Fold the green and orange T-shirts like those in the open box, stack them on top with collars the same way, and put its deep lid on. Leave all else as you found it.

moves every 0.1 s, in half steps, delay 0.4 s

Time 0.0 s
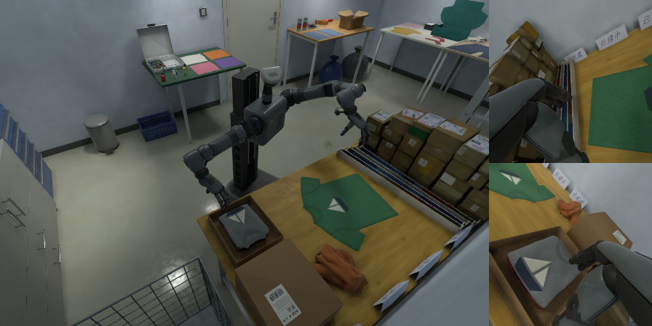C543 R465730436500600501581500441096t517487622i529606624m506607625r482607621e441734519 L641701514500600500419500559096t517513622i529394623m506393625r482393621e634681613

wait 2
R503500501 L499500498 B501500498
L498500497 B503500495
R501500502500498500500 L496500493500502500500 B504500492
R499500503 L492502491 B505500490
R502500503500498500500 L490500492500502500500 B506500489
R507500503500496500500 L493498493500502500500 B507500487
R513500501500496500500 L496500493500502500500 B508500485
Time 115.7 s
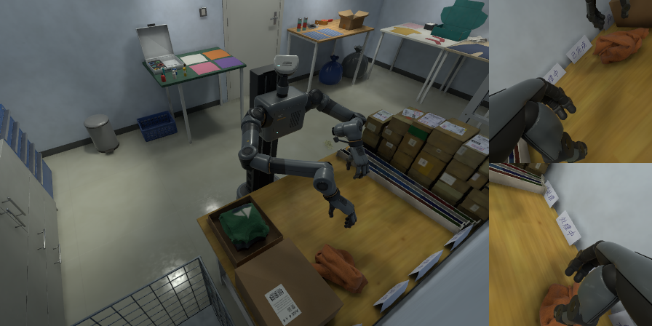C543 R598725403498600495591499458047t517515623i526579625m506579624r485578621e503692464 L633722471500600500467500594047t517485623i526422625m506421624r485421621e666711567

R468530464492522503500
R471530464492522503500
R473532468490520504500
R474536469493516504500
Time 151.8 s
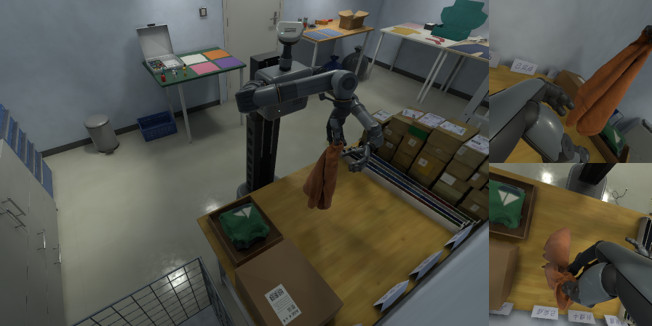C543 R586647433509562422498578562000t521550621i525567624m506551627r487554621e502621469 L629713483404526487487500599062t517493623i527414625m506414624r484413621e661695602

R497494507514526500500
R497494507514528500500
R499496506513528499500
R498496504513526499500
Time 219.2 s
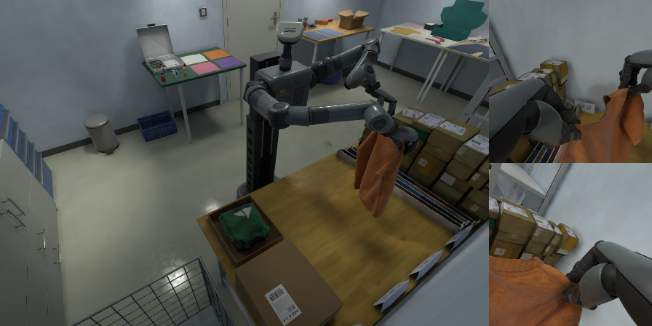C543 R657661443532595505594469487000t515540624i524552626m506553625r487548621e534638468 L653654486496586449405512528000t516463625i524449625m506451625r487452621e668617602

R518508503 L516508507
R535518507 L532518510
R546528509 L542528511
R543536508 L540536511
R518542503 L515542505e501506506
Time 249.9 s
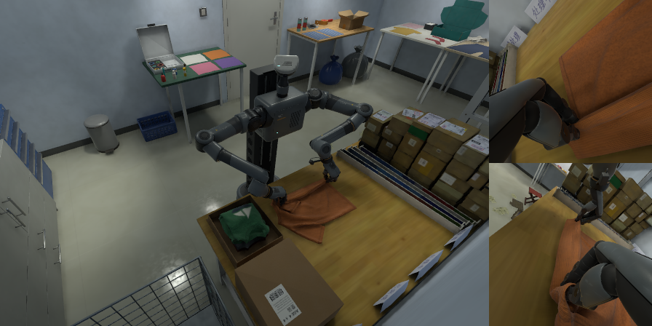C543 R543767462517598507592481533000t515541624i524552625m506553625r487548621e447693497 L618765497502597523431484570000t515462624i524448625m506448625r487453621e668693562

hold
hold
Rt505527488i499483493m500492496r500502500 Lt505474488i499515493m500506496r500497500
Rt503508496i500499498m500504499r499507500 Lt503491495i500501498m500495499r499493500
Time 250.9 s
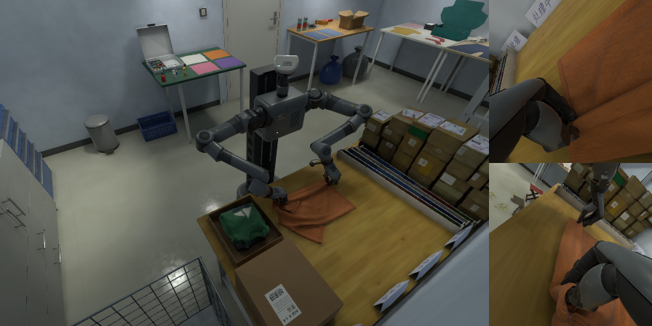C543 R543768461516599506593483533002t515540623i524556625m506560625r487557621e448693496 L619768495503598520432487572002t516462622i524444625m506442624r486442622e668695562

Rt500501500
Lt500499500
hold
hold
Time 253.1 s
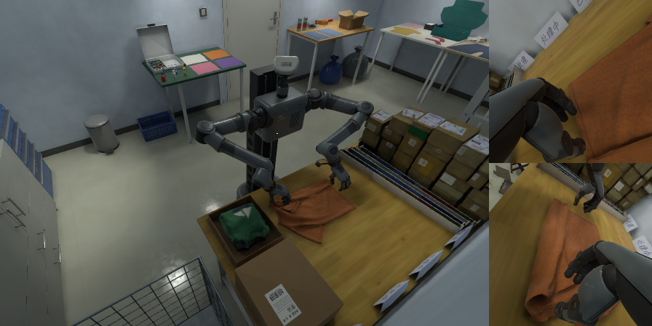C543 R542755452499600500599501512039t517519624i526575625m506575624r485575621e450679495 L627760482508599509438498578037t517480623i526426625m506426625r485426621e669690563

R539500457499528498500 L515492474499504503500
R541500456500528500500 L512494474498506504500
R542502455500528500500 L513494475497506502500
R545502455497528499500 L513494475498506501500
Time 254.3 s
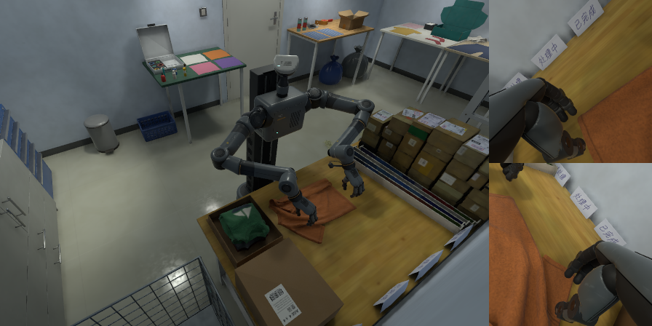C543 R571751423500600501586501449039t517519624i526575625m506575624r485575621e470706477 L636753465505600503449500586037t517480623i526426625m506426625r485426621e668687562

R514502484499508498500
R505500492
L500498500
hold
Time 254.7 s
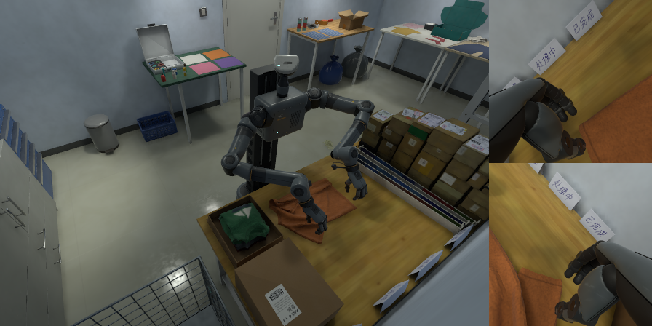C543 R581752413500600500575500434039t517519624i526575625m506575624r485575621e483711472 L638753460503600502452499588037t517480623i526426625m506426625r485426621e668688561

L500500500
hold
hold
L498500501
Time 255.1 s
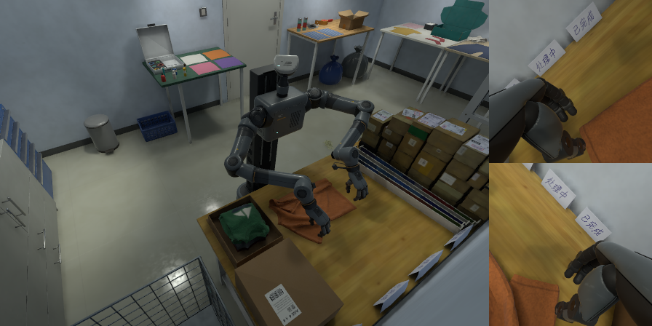C543 R583753411500600500573500432039t517519624i526575625m506575624r485575621e486712472 L638753460503600502452500588037t517480623i526426625m506426625r485426621e668688561

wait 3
R506506499498496501500t500501500r500497500 L502508496t500498500i500503500m500501500r500501500
R513516499498492501500t500506499i500497500m500499500 L504516491t500494499i500505499m500502499
R520526497498486501500t500502500i500498500m500498500 L508526486t500498500i500502500m500501500e494504490
R523534495498482501500t500504500i500498500m500499500 L508532483t500501500i500499500e493510488
R520536494498480501500t500509499i500495499m500497500 L507536484e492518486
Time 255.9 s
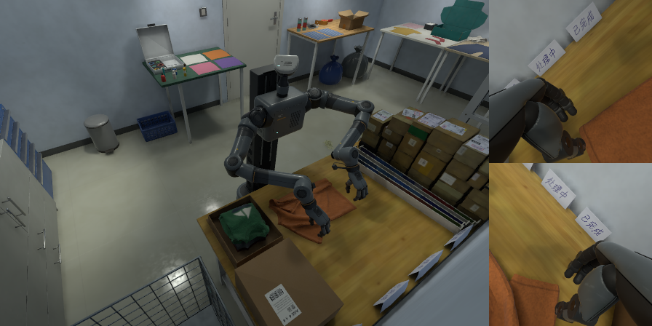C543 R583753411500600500573500432039t517519624i526575625m506575624r485575621e485712472 L638753460503600502452500588037t517480623i526426625m506426625r485426621e668688561

R516536495497480502500t499500500i500499500m500500501 L506538487
R510536494497486502500t500496500i500501500m500499500 L505536490
R507538496498490501500 L503538493
R503536498 L502536496
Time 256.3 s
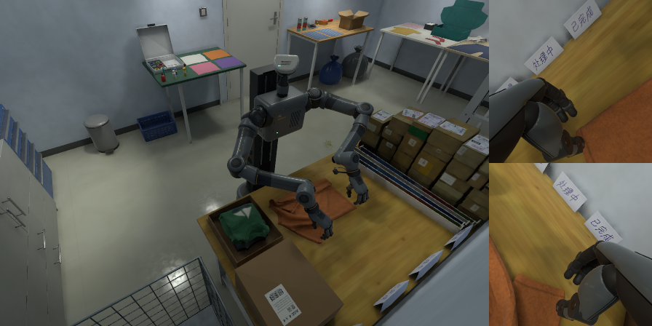C543 R587759410499600498581500441033t517523623i526572625m506574624r485572621e489714471 L639759457503600502452500588033t517478623i526429625m506427624r485427621e666690558

R501532497 L502530499
R502524499 L502524499
R500516500 L500516500
L500508500
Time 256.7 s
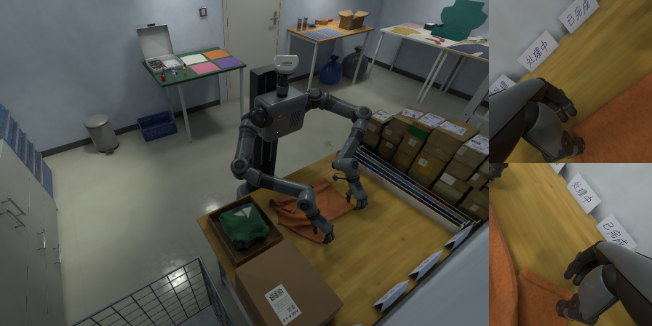C543 R589767409498600497586500449034t517522623i526572624m506572624r485572621e493716471 L641767454503600502452500588034t517479623i526428625m506427624r485427621e665695556

R500502500
hold
Rt500500501 Lt500500501
Rt500502500i500498500m500498500r500497500 Lt500498501i500503500m500503500r500502500
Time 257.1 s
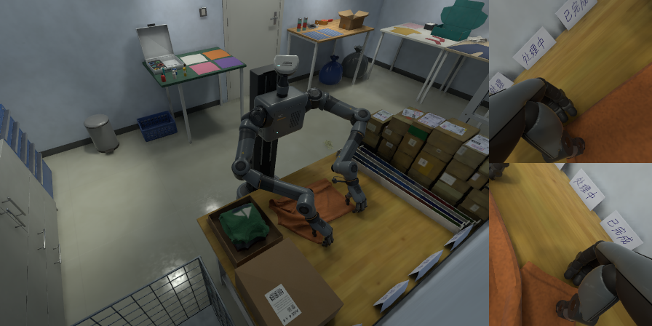C543 R589772409498600497586500449034t517521623i526572624m506572624r485572621e494718472 L641772454503600502452500588035t517479623i526428625m506427624r485427621e664698556

Rt500504500i500496500m500496500r500495500 Lt500496500i499505500m500505500r500505500
Rt500505500m500496500r500494500 Lt500494500i499505500m500505500
Ri500496500m500496500r500494500 Li499506500m500505500r500505500
Rt500504500i500496500m500496500r500494500 Lt501495500i499506500m500505500r500504500
Rt500504500i500496500m500496500r501494500 Lt501494500i499506500m500505500r500504500
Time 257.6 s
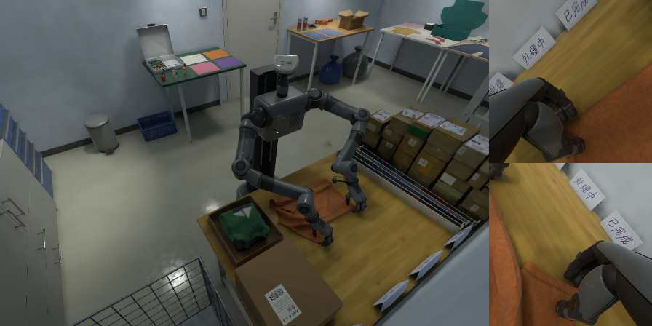C543 R589772409498600497586500449033t517522623i526571624m506571624r485570621e494718472 L641772454503600502452500588032t516478624i526430625m506429625r485428621e664698555

Rt500505500i500496500m500495500r501494500 Lt501494500i499506500m500505500r500504500
Rt500505500i500496500m500495500r501494500 Lt501493500i499506500m500505500r500505500
Rt500505500i500496500m500495500r501494500 Lt501493500i499506500m500505500r500505500
Rt500505500i500496500m500495500r501494500 Lt500493499i499507499m500505500r500505500
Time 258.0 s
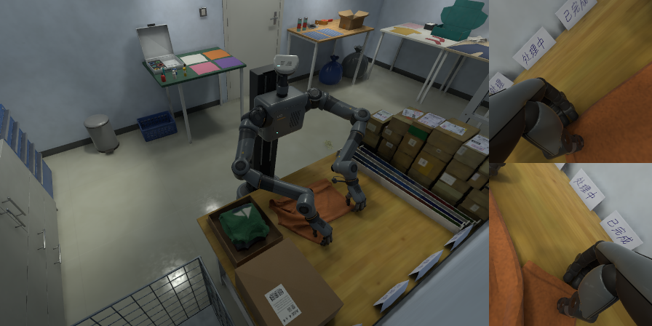C543 R589772409498600497586500449024t517526624i525566624m506566624r486563621e494719472 L640772454503600502452500588022t516475624i525437625m506436625r486434621e664698555

Rt500506500i500496500m500495500r501494500 Lt500492499i499507499m500505500r500505500
Rt500506500i500496500m500495500r501494499 Lt500493499i499506499m500505500r500505500
Rt501507500i500495500m500495500r500495499 Lt501494500i500505500m500506500r500505500
Rt501507499i500495500m500495500 Lt501499499m500506499r500505500
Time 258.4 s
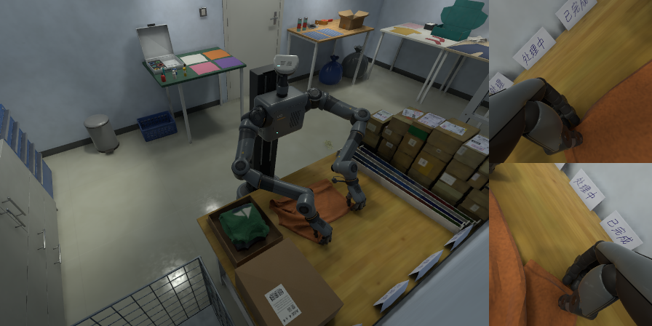C543 R589772409498600497586500449014t516530624i525561624m506560624r487555621e494718472 L640771454503600502452500588009t516469624i524444625m506442625r486440621e664698555

Rt501507499i500495500m500495500 Lt501499499m500506499r500505500
Rt500507500i499494500m500494500 Lt502485496i499507498m500504498r500505500
Rt500502499i499494499 Lt503474491i499512495m500506496
Rt501509497m500496498 Lt504466486i499517492m500508495
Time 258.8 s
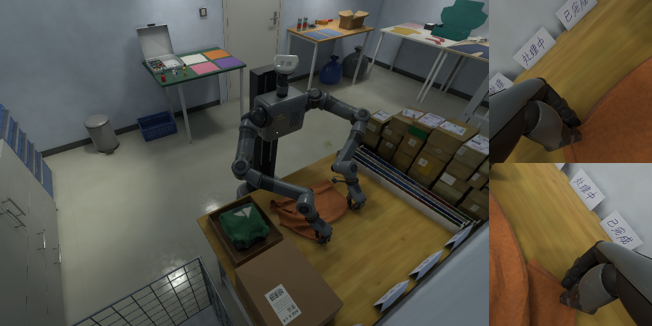C543 R589772409498600497586500449002t516536624i524556625m506554625r487548621e494718472 L640771454503600502452500588001t516465625i524449625m506447626r487446621e664698555

Rt502521493i499488496m500492496 Lm500508495
Rt504531487i499484493m500490494
Rt505533485i499482492m500489494
hold
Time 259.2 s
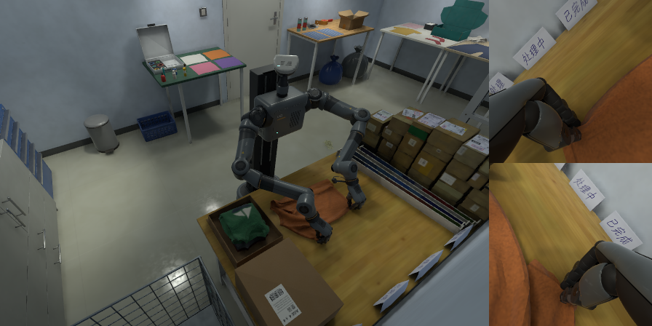C543 R589772409498600496586500449000t516537625i524552625m506551626r487547621e494718472 L641772454503600502452500588000t516464624i524450625m506449625r487452621e664698555

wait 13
R500506500
hold
hold
R501496490501502502500 L502498499
R503482482504506502500 L502488496503500501500
R503466482505508504500 L502478496
R499452491502510503500 L502472499503498501500
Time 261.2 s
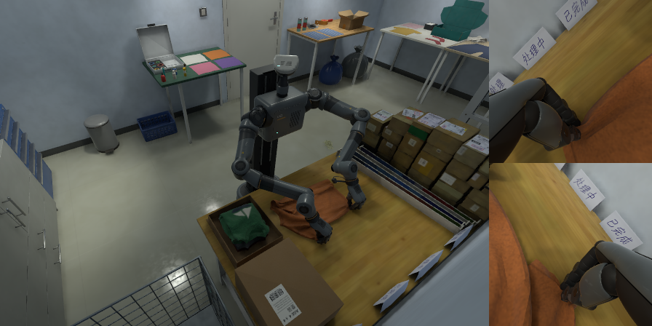C543 R589772409498600496586500449000t516540624i524550625m506551626r487547621e494719472 L641772454503600501452500588000t516463624i524449625m506450624r487452621e664698556

R493444504501512502500 L497472507e501478494
R490444518500512500500e478476495 L495474510503496498500
R485446526502510499500 L492476514503496498500
R483450529502510499500 L491480515503496498500
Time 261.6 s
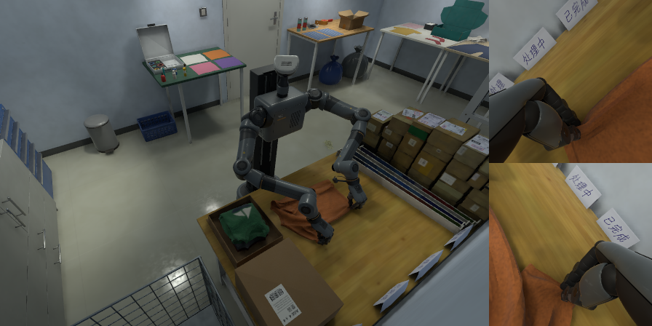C543 R590768406496600499584503446000t516540624i524550625m506551626r487547621e496717471 L641769454503600503452499588000t516463624i524449625m506450624r487452621e664696555

R481458533502510499500 L490484518503496498500
R482464535502510499500 L492486517502496499500
R479470539500510500500 L492490517501494497500
R478472540499510498500 L489492516
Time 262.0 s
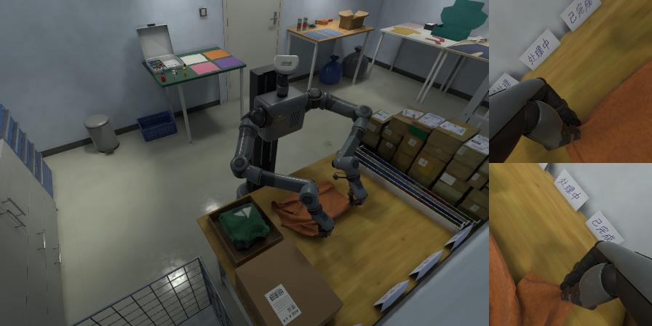C543 R588756409496600500579503439000t516540624i524550625m506551626r487547621e492712470 L640764456503600505450497586000t516463624i524449625m506450624r487452621e664692555

R474476545501512497500 L489492516501496497500
R474476549502512499500 L489492516500496496500
R474482552500510500500 L490492518500496496500
R474486552499510498500 L490494518501496497500
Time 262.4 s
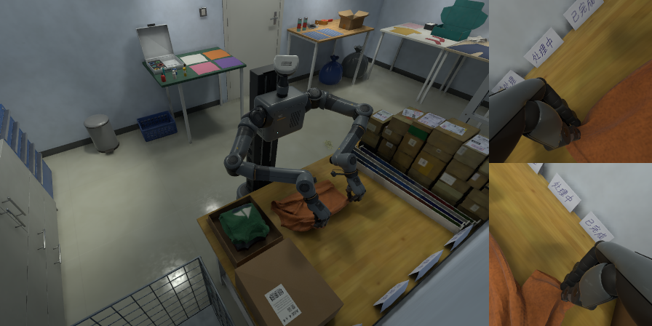C543 R583748417497600500574502433000t516540624i524550625m506551626r487547621e484710471 L638761459505600506447497585000t516463624i524449625m506450624r487452621e665690556

R474492552501510497500 L492496517499496498500
R475496551499510498500 L492500517498496497500
R476504548499510498500 L492504517498496497500
R474512549497510499500e464488522 L491504515
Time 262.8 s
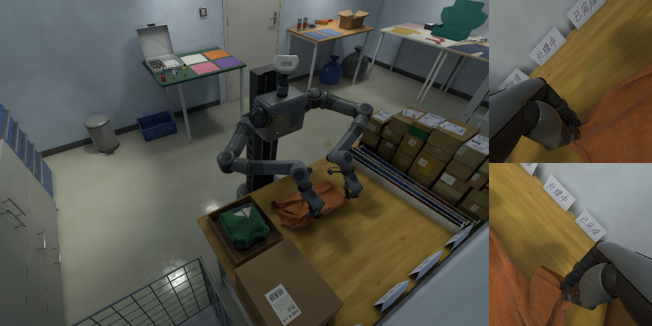C543 R577743427499600500568501427000t516540624i524550625m506551626r487547621e475708475 L636759463507600506444499583000t516463624i524449625m506450624r487452621e666690557

R475520551496510498500 L491506515499498498500
R477524550496510498500 L492508514498498497500
R478528547498510497500 L493510516498498497500
R477532545496508498500 L492512514498498497500
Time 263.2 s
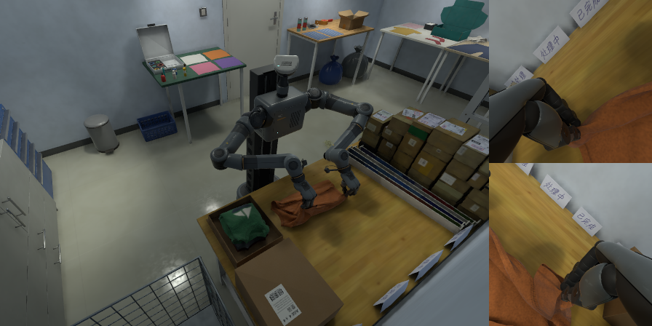C543 R571742438501600499562498422000t516540624i524550625m506551626r487547621e467706479 L634759467509599505442501581000t516463624i524449625m506450624r487452621e666690558

R480534543497508499500 L492514514498498497500
R484536538497510499500 L492514514
R486540535496510498500e493566538 L492516514499498498500e500502500
R486542530497510499500e497596552 L494516513
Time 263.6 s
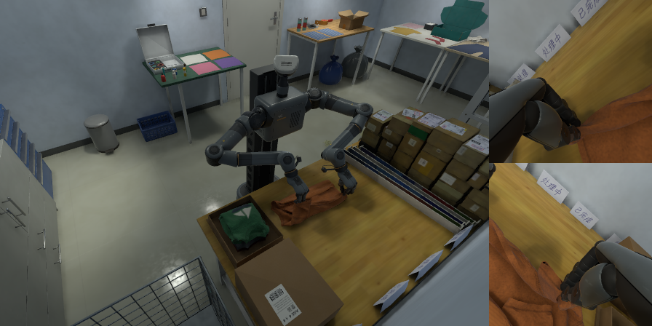C543 R566747449503600496556495417000t516540624i524550625m506551626r487547621e460705485 L632760470511599504441503580000t516463624i524449625m506450624r487452621e667691559

R485542526499510498500e499574548 L493514511
R489538521499510498500e497538530 L496514509499498498500
R495532515497508499500 L497512507
R496524509 L498510504
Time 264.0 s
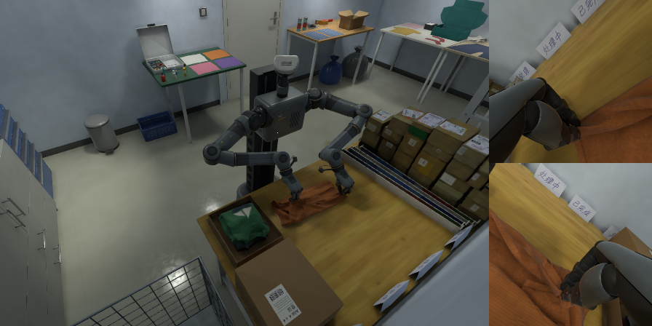C543 R562755457504600492550491414000t516540624i524550625m506551626r487547621e456712491 L631764473513599503439505579000t516463624i524449625m506450624r487452621e667693559

R499512506
hold
hold
hold
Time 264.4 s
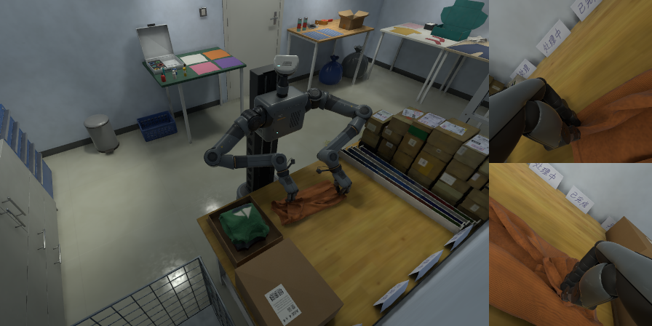C543 R560763462505599491544490411000t516540624i524550625m506551626r487547621e456723499 L629767475514599502439507579000t516463624i524449625m506450624r487452621e666695559

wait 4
Rt504527488i499486494m500492495r500502501 L501498502t504473488i499515493m500505497r500498500
R498500501t502509495i500502499m500504498r499511501 Lt502489495i500499499m500494499r499489501
Rt501488499i501514500m500513499r498520501 L499500503t501509499i501487500m500487500r498480501
Rt501480500i501515499m500515499r498523501 Lt501517500i501486499m500484500r498477501
R500500500507500503500t501478501i502518499m500513499r499513499 L499500503501500502500t501520501i502482499m500486501r499487499
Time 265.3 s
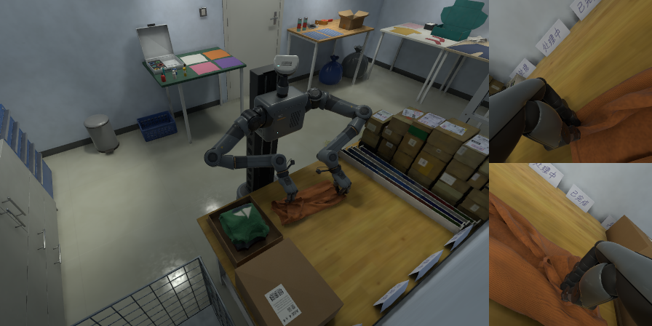C543 R560765463505599490544489411000t516540624i524550625m506551626r487547621e456724499 L629767475514599503439507579000t516463624i524449625m506450624r487452621e666695559

R500500500513496506500t500489500i501511500m500510500r499506499 L498500504502500503500t500510501i501489500m500490501
R498500504520492509500t500497500i500505500 L493500511506500506500
R494498509525488513500 L488498519509498506500t500499500m500498500
R493496511526486515500 L484496527509498506500
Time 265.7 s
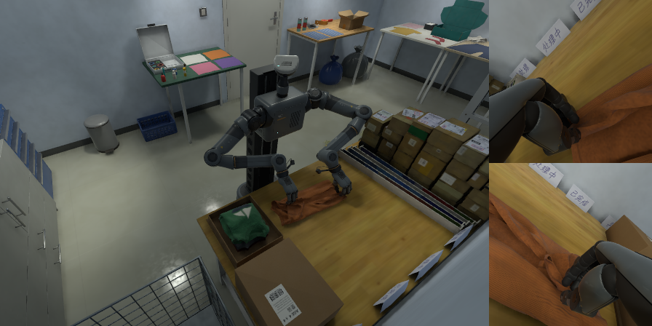C543 R559765463505599490544489411013t517532623i525561625m506562624r486566622e455724499 L629767475514599503439507579014t517469623i525439625m506438624r486433622e666695560

R494492513523484514500 L480494529509500506500i500501500
R496484505518480510500 L481486526508508505500
R497472495513474506500 L479474520503516505500
R497456483510470501500 L472458513500522504500e510472515
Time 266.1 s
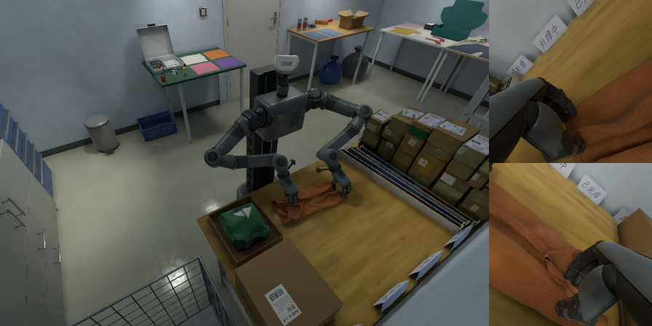C543 R558765464498600504549505413034t517521623i526572624m506572624r485572621e457721496 L628767478510599506438501578034t517479624i526428625m506428625r485428621e667694560

R496446474506470499500 L468446506499526503500e507464507
R495452470506470499500e496462486 L465448501499526503500
R495462470505468497500e496466490 L464460499499528503500
R495476470501470494500e496478498 L460472497498530504500
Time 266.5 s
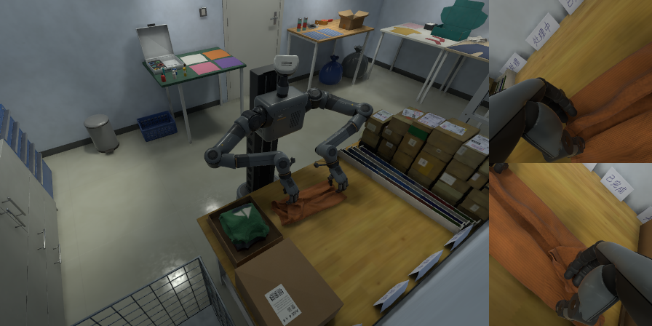C543 R557761465487598517560521423034t517521623i526572624m506572624r485572621e458716491 L623764484506599510443495582033t517478623i526429625m506428624r485428621e668693563

R495490470499474494500e502496499 L457484496499530506500
R496494467497476495500 L453488492499532506500
R496494467497474495500 L448490488498532504500
R495494465496474493500 L444490486498532504500
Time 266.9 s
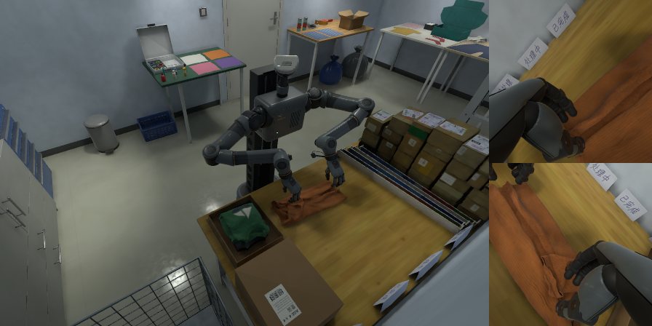C543 R556751459485597518577523441034t517521623i526572624m506572624r485572621e457708489 L616753484506599508461495592033t517478623i526429625m506428624r485428621e669686564

R495496465496474493500 L440490483498532504500
R496496467497474495500 L439492482496532505500
R496496467497474495500 L438494480496532505500
R494498468497474495500 L437496478499532506500
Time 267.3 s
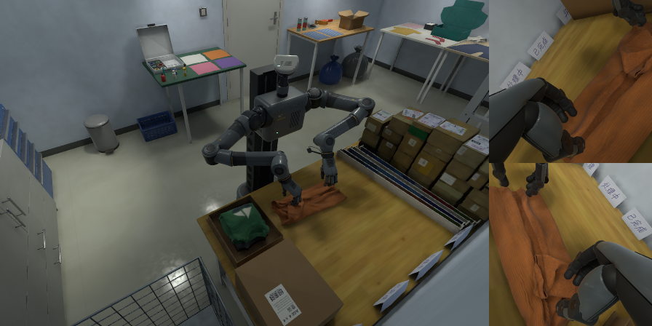C543 R555749452485598514588519457034t517521623i526572624m506572624r485572621e457707488 L605750482505600505484495599033t517478623i526429625m506428624r485428621e668685562

R494498471496474493500 L436496477499532506500
R493498474496474493500 L436496477498534504500e477496463
R492500476497474495500 L437498478498532504500e474494462
R492500479497476495500 L440500479498530504500
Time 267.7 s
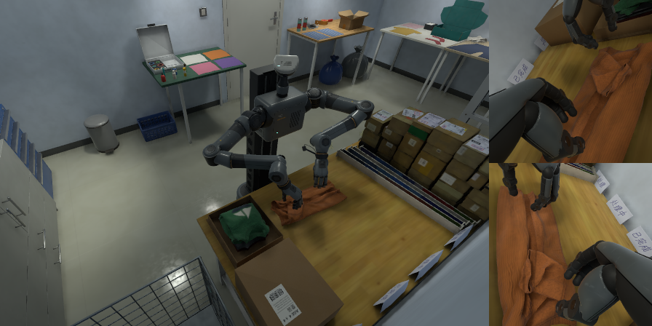C543 R554748444488599509596514475034t517521623i526572624m506572624r485572621e459708487 L592748478503600502509497600033t517478623i526429625m506428624r485428621e665686556

R493502481499476494500 L439502477498530501500
R493504481500474496500 L437502475498530501500
R491506482500474496500 L437506475498530501500
R492510484500474496500 L436508474500528500500
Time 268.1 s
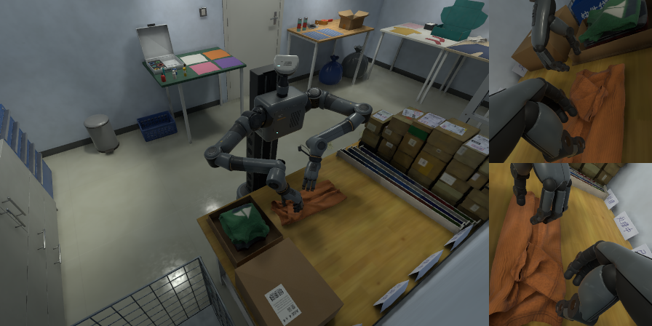C543 R553748438491600504599509495034t517521623i526572624m506572624r485572621e461709486 L578748472501600501533499594033t517478623i526429625m506428624r485428621e659686548

R493512485498474497500 L436510474500528500500e448496459
R493514488498474497500 L434512473499530503500e446498458
R493514488500476496500 L435514472498528501500
R494514490500478496500 L441514473500526500500
